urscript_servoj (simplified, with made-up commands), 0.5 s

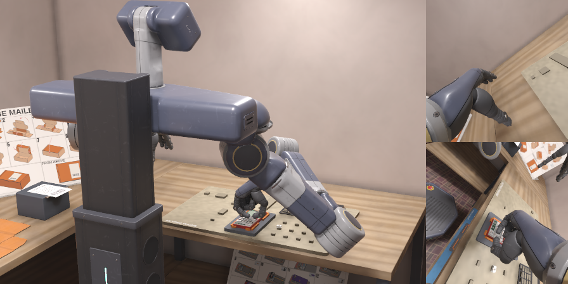R joints 58 48 -82 116 69 -86 -38, 365 -107 47, 8 -11 -99, 7 99 -10, 2, tips 17 34 106, 18 58 108, 7 44 70, -10 41 62, -21 40 56. L joints 7 25 8 128 9 -101 -9, 467 251 162, 26 0 -97, -97 0 -26, 96, tips 15 12 123, 21 -106 124, 4 -106 125, -13 -107 122, -28 -104 102. Torso joints 519. Base. Camera -1191 -782 760, 86 44 -28, 45 -89 -2
right: servoj([1.0134, 0.8370, -1.4227, 2.0272, 1.2003, -1.4945, -0.6688])
right: rq_move(250)
right: set_thumb([0.017, 0.034, 0.106])
right: set_index([0.018, 0.058, 0.108])
right: set_middle([0.007, 0.044, 0.070])
right: set_ring([-0.010, 0.041, 0.062])
right: set_little([-0.021, 0.040, 0.056])
left: servoj([0.1259, 0.4335, 0.1313, 2.2280, 0.1578, -1.7707, -0.1628])
left: rq_move(0)
left: set_thumb([0.015, 0.012, 0.123])
left: set_index([0.021, -0.106, 0.124])
left: set_middle([0.004, -0.106, 0.125])
left: set_ring([-0.013, -0.107, 0.122])
left: set_little([-0.028, -0.104, 0.102])
set_torso([0.519])
set_base([0.000, 0.000, 0.0000])

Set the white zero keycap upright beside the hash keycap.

right: servoj([0.9313, 0.8196, -1.4479, 2.0419, 1.1172, -1.4718, -0.5826])
right: rq_move(255)
right: set_thumb([0.017, 0.036, 0.105])
right: set_index([0.018, 0.057, 0.107])
left: servoj([0.1264, 0.4326, 0.1321, 2.2280, 0.1593, -1.7705, -0.1632])
set_base([0.000, 0.000, 0.0001])
